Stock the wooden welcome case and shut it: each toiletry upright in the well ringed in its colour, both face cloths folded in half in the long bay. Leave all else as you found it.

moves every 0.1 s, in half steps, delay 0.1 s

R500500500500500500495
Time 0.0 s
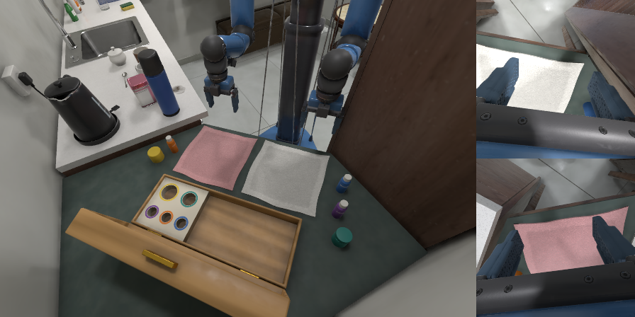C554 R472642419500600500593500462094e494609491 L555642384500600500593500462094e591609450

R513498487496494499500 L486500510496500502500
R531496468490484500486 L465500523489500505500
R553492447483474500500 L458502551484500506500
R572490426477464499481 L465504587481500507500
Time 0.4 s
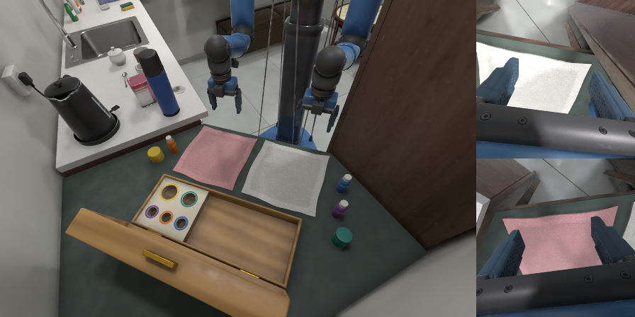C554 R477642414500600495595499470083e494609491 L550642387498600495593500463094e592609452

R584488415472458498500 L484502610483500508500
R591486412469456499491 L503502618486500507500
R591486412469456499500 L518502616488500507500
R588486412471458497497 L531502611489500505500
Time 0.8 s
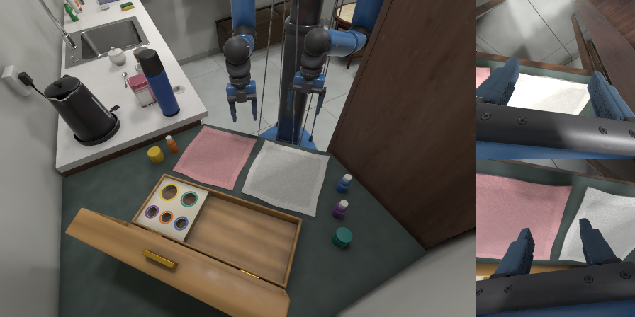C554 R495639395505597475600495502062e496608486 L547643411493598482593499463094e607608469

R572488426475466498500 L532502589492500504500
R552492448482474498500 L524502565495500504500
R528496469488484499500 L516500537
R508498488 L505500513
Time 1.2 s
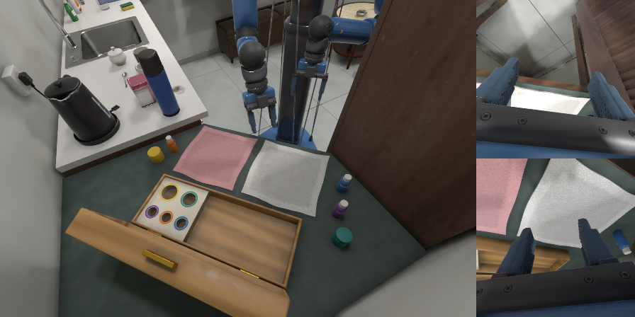C554 R509637381514592462596496526059e498607480 L553643429491597476593500463094e629602475

L498500503
hold
R500500500
B502500505
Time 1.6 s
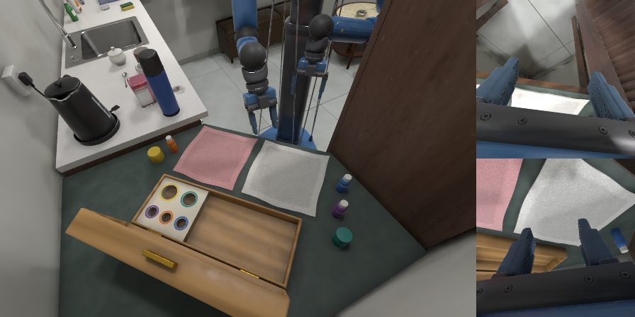C554 R509637380514591461596497528059e498607479 L553643430491597476593500463094e631601475

B508502518
B516503535
B523505549
B527506559
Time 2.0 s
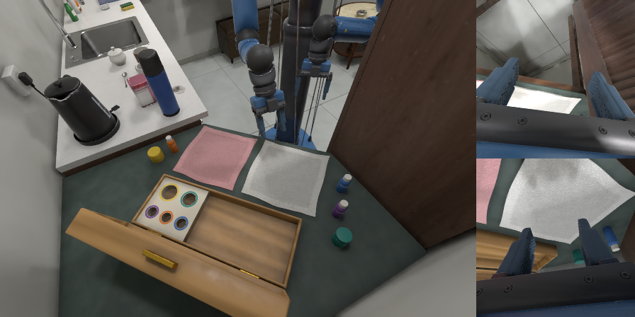C554 R518637373517591462594497535059e498607473 L558643426492597475595500470094e632601476

B529507563
B529506563
B526506558
R501496506 B520505547
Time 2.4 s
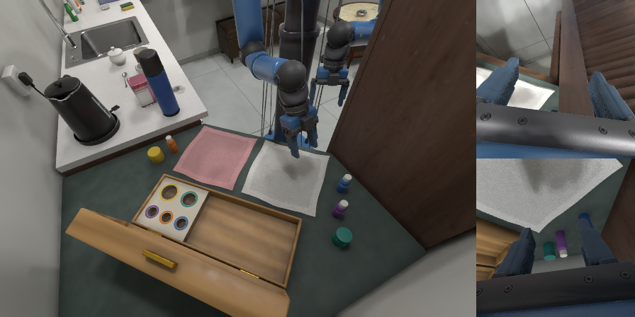C554 R541637354524591467585497552059e503607450 L570643413497597475599500489094e633601478

B514503533
B507501516
hold
hold
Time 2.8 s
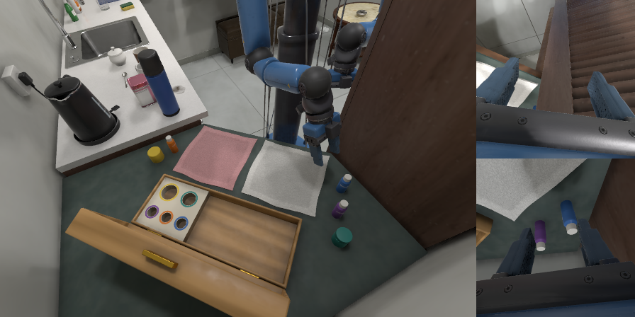C554 R553637348526591469581497559059e507607437 L577643410499597475600500497094e634601479

hold
hold
hold
hold
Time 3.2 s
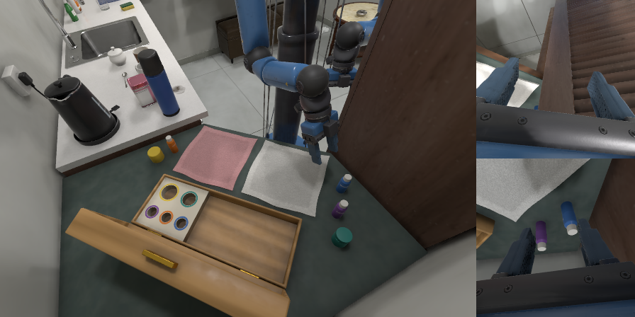C554 R552637349527591468581497559059e507607438 L576643411499597474600500497094e634601479

R500508500e500506500 L501506498e500506500
R499520502e500522500 L499520502e500522500
R499534502e500536500 L499534502e500536500
R500540500e500540500 L499540502e500542500
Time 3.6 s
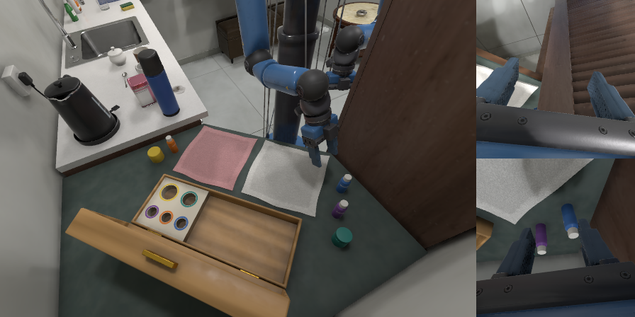C554 R552641349527591469581497559059e507609438 L576646410499597475600500497094e634603479

R500536500e501538498 L500536500e500540500
R500524500e501526498 L501524498e500528500
hold
hold
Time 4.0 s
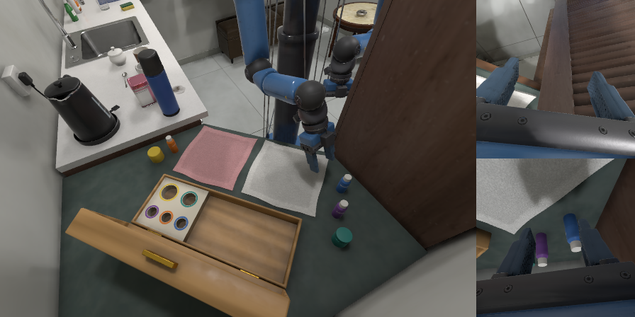C554 R552647349527591469581497559059e507617438 L576653410499597475600500497094e633612479

hold
hold
R500500500
R509500494498498499500
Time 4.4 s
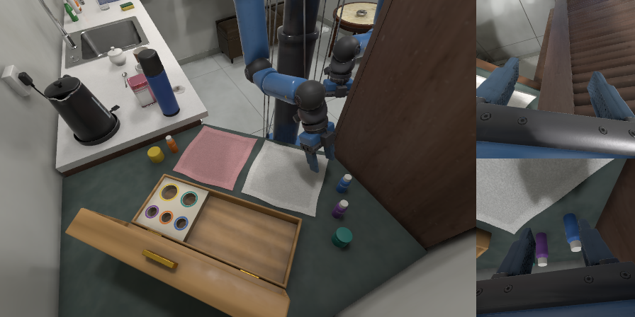C554 R552647349527591468581497559059e507617438 L576653410499597474600500497094e633612479

R527502485494490498500
R544506474491484496500
R558508464489480495500
R559516463489482495500
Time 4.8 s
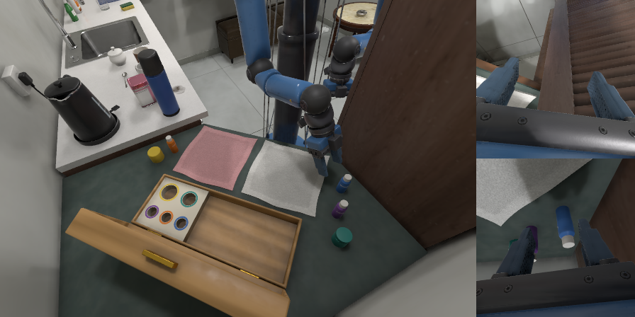C554 R559648345531589466575498566059e509616436 L576653410499597474600500497094e633612479

R545530470492488497500
R529538479497494498460
R518538483
R512530486
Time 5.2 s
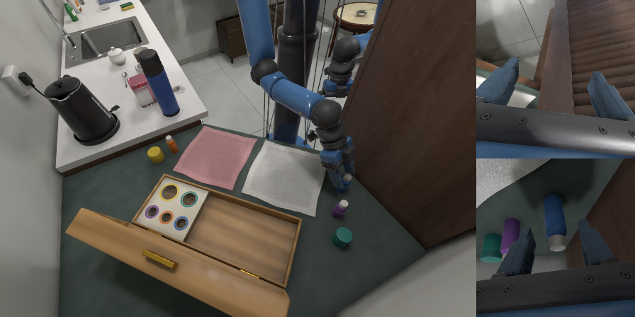C554 R568655338536587465570500572059e512614430 L576653410499597475600500497094e633612479

R506516494
hold
hold
hold
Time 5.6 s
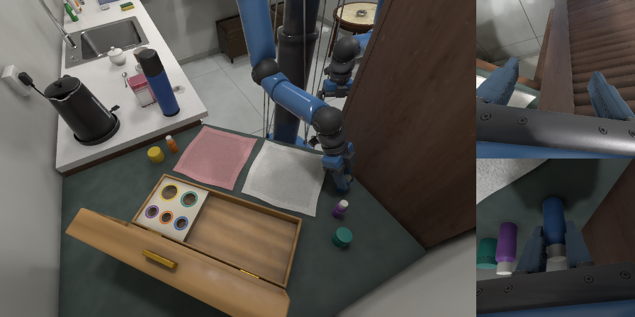C554 R570658337536587465570500572027e513614429 L576653410499597474600500497094e633612479

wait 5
R499498502
hold
hold
R500474500
R496446499500502500500
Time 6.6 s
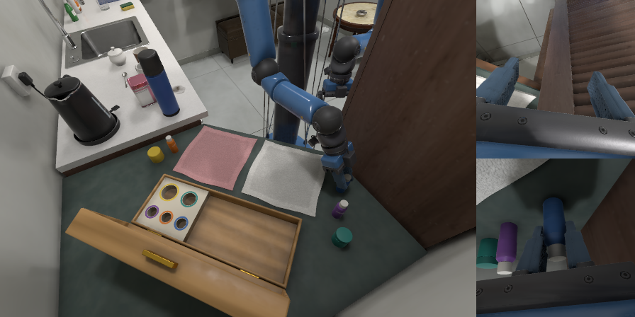C554 R569658337536587465570500571027e513614429 L576653410499597474600500497094e633612479

R476432493500508500500
R450434488500514500500
R417456480500520500500
R391482475500528500500
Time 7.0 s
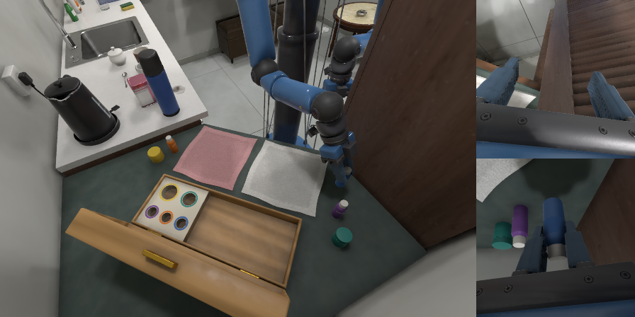C554 R564645336534586463574500567027e512614428 L576653410499597474600500497094e633612479

R381496473500532500500
R379500471501532503500
R379500471501532503500
R379500471499532502500
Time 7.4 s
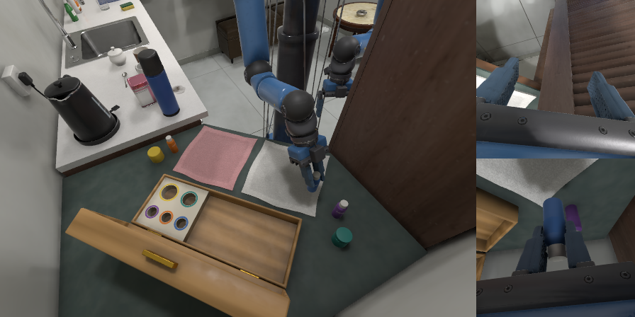C554 R538642330525587457587500549027e506615430 L576653410499597474600500497094e633612479

R380500474500532500500
R380500474500530500500
R379498471499530502500
R379498471499532502500
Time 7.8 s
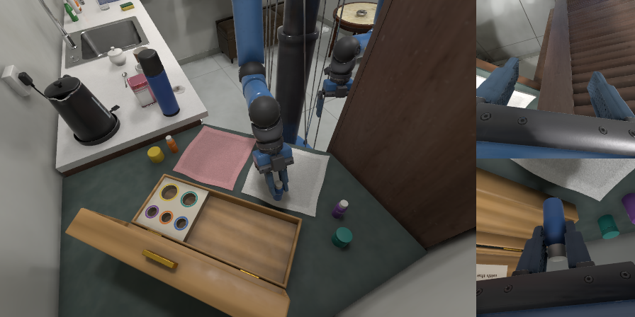C554 R511642324514587452596500527027e500615428 L576653410499597474600500497094e633611479

R380500474500532500500
R380500474500532500500
R380498474499532502500
R381498475501532503500
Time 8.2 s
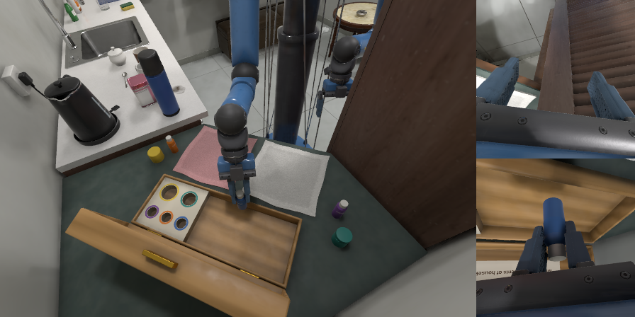C554 R484642318502587450600499503027e494613423 L576653410499597474600500497094e633612479

R379498476502532501500
R380498474500532500500
R383498476499530502500
R394500479499528502500
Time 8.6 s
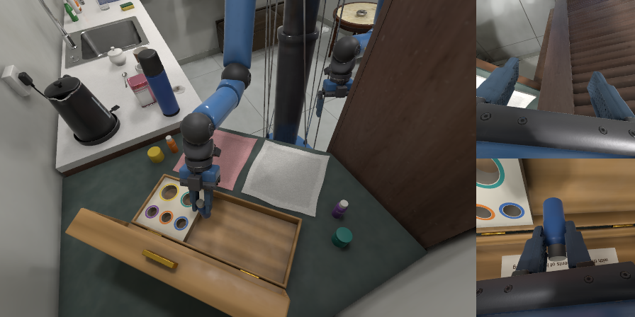C554 R457642312490587452598500478027e486608415 L576653410499597474600500497094e633611479

R424508485500520500500
R453514490500512500500
R479510495499506502500
hold
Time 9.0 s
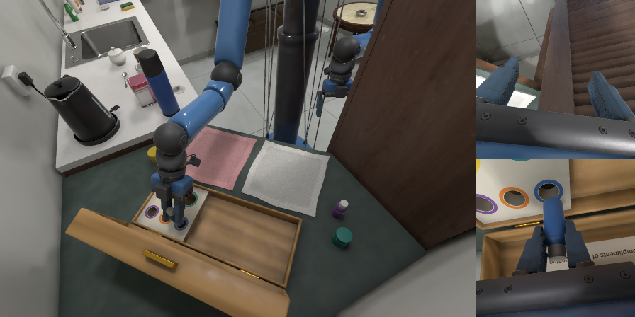C554 R439644309482587454593500463027e480603409 L576653410499597474600500497094e633611479

hold
hold
hold
hold
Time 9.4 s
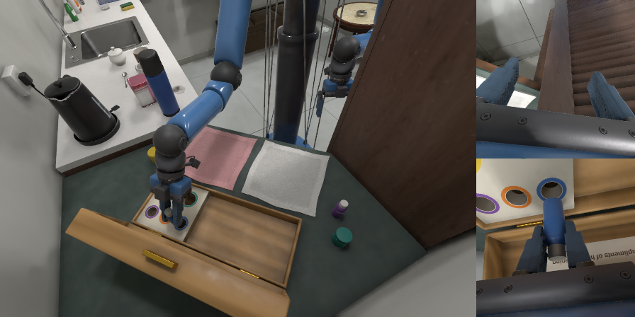C554 R439645309481587454593500462027e479603409 L576653410499597474600500497094e633612479

R504512505
R506524509
R504528508
R502524504
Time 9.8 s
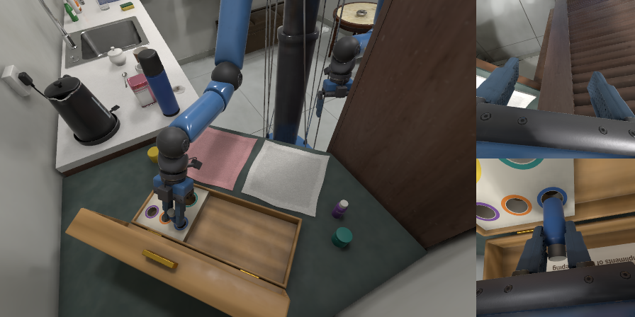C554 R439648310481587454593500463027e480604411 L576653410499597475600500497094e633612479

R502524501
R500526500
R500524500
R500520500
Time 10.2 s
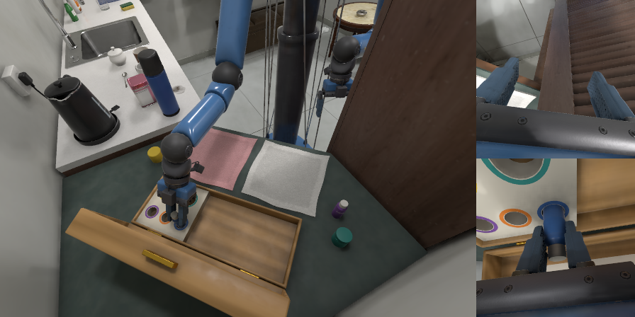C554 R440654310481587454593500463027e480605411 L576653410499597474600500497094e633612479

R500512500
hold
hold
R500498500500500500517
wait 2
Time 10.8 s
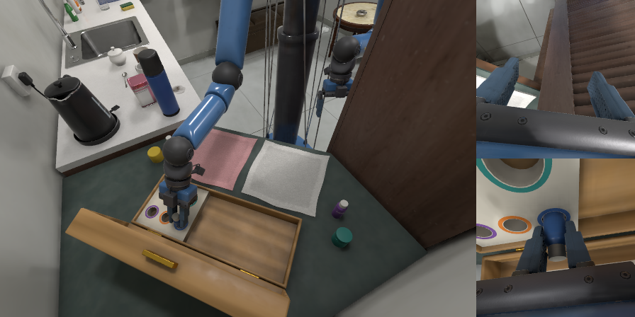C554 R440656310481587454593500463027e480605411 L576653410499597474600500497094e633612479

hold
hold
hold
R501496503
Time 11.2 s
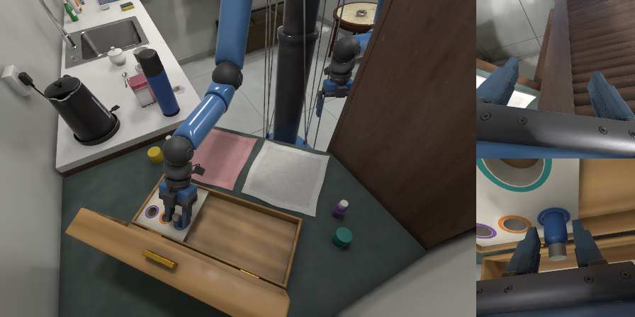C554 R440656310481587454593500463044e480604411 L576653410499597474600500497094e633612479

R503478507
R504454512
R504438522500502500500
R502436533501504498503
